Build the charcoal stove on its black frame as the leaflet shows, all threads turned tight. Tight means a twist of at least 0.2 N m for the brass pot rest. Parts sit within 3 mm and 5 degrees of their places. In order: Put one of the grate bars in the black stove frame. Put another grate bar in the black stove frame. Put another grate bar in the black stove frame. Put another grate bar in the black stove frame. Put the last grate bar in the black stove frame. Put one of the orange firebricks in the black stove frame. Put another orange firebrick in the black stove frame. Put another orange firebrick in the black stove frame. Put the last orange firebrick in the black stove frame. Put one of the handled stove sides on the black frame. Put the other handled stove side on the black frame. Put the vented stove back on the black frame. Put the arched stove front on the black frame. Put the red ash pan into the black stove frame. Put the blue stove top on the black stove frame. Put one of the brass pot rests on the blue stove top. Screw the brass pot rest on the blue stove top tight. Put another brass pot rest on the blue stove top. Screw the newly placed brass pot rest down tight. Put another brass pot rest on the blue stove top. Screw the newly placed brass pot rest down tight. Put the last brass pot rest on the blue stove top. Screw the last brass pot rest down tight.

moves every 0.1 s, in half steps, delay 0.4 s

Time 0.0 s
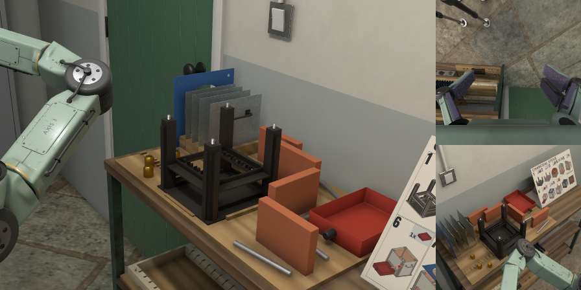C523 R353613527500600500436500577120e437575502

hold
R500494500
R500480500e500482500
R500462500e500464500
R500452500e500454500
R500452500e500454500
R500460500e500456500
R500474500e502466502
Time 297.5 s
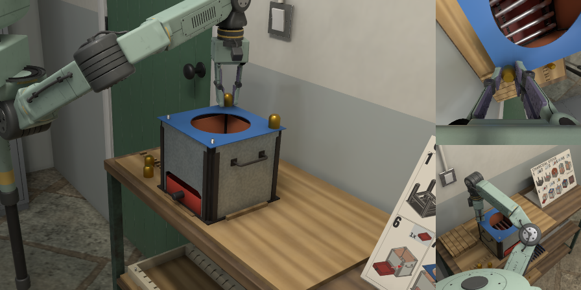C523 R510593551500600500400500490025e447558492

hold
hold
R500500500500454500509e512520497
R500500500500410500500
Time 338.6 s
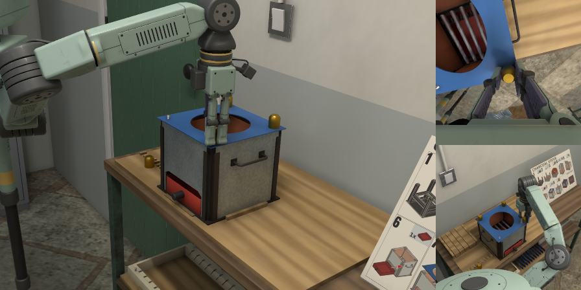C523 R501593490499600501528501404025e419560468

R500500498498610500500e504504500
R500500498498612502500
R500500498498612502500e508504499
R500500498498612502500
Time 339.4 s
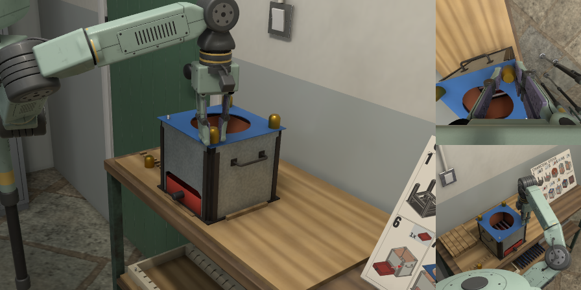C523 R502593490501600500402501478025e418559468

R500500500500568502508
R500500500500526502500
hold
hold
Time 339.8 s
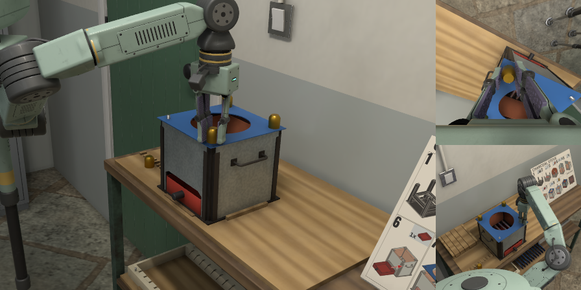C523 R502593490501600500417501555025e418558469

hold
R500500500502454500509
R500500500502410500500
R500500500500388500500
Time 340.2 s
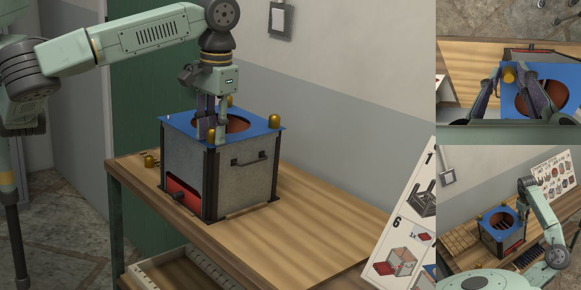C523 R502593490500600500438500578033e418558469

R500500500500388500500e515536489
R500500500500386500500
R500502500500388500500
R500500500500386500500
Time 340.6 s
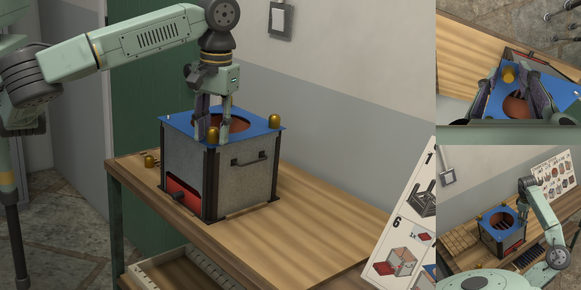C523 R502593490500600500412500547042e419561468

R500500500500390500500e502502500
R500500500500390500500
R500500500500388500500e498498500
R500500500500386500500e498498500
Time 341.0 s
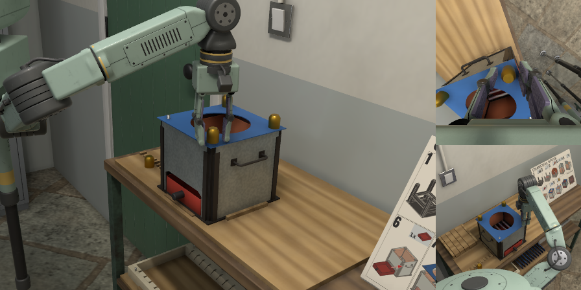C523 R502593490500600500406500466042e422567466

R500500498500386500500e498502498
R500500500500390500500e496496500
R502502500500388500500
R500500500500386500500e498500500
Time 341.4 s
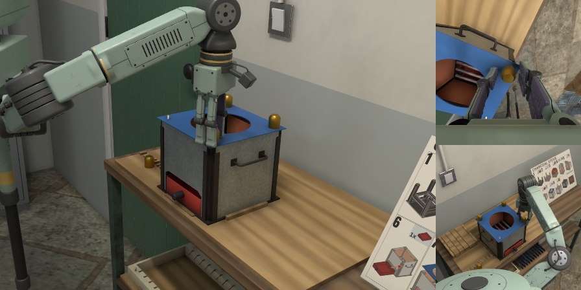C523 R502593490500600500460500408042e423569466

R500500500502388500500e498498500
R500500500500388500500e498500500
R500500500500388500500e498496500
R500500500500386500500
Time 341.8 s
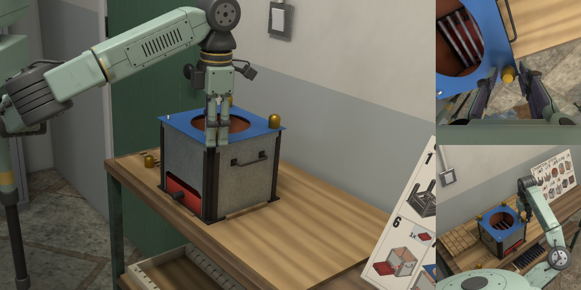C523 R502593490500600500539500408042e423568466

R500498500500386500500e500500500
R500500500500386500500e498500500
R500500500500390500500e500500500
R500500500500386500500e498496500
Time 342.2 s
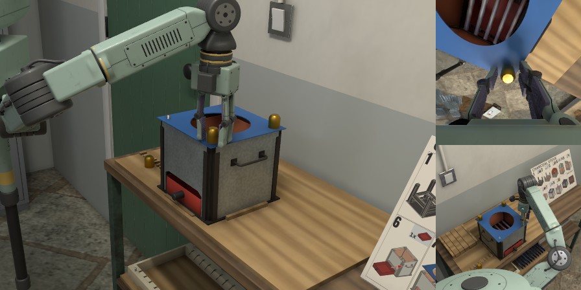C523 R502593490500600500594500465042e423568466

R500500500500388500500
R500500500500388500500e500496502
R500502500500388500460e498496502
R500500500500390500460
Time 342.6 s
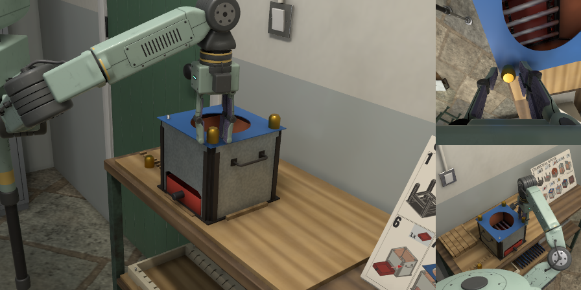C523 R502593490500600500590500544042e423568466

R500498500500396500460
R500500500500434500500
hold
R500500500500496500500
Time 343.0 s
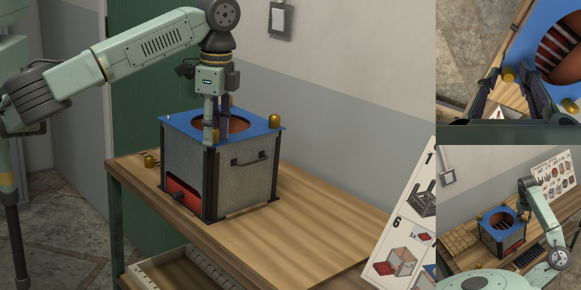C523 R502593490500600500528500596037e422568466

hold
hold
hold
R500500500500546500500
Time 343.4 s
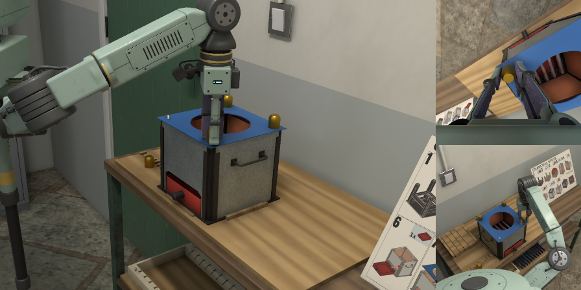C523 R502593490500600500489500599025e424571465

R500500500500592500500
R500500500500612500500
R500500500500610500500e484468507
R500500500500614500500
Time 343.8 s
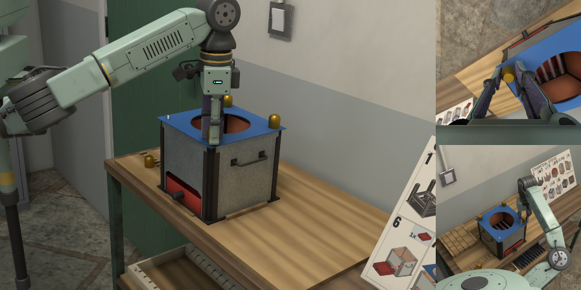C523 R502593490500600500491500600025e424571465

R500500500500614500500
R500500500500614500500
R500500500500614500500
R500500500500614500500e494486506
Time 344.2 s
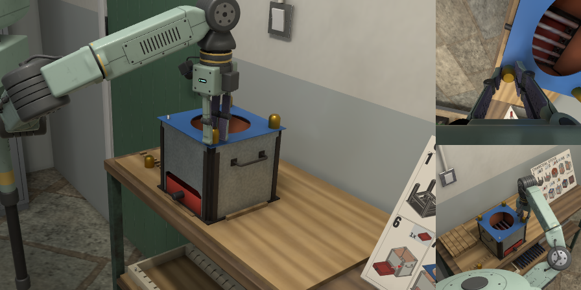C523 R502593490500600500565500576025e422566466

R502500500500612500500
R502500500500610500500e502502500
R502500500500612500500
R502500500500612500500e504506498
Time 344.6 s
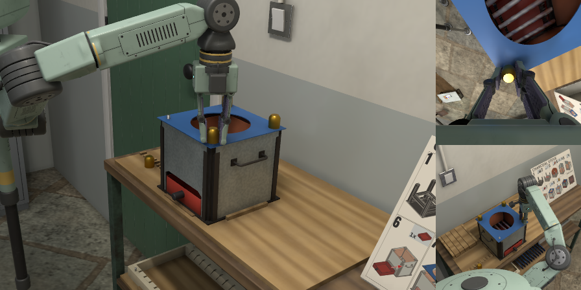C523 R501593490500600500600500503025e419560468

R502500500500612500500
R502500500500612500500e504506498
R502500498498614500500
R502500498500614500500e504506498
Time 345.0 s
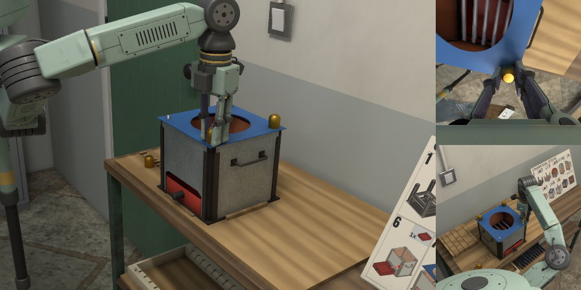C523 R501593490500600500571500430025e418559469

R502500498498614500500
R502500498498610500500e500500500
R502500498500614500500e500500500
R502500498500614500500e502502500
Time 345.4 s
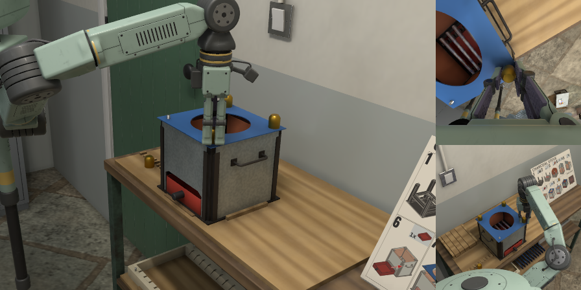C523 R501593490500600501497501400025e418559469

R500500498498612500500e500498502
R500500498498614500500e502502500
R500500498500614500500e500498500
R500500498500612502500e502500500
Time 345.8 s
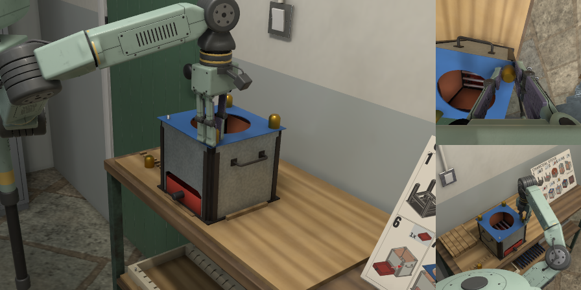C523 R502593490500600501426501433025e418559468

R500500498500612502500e502498502
R500500498500612502500
R500500498500604502510e500498502
R500500498500568502508
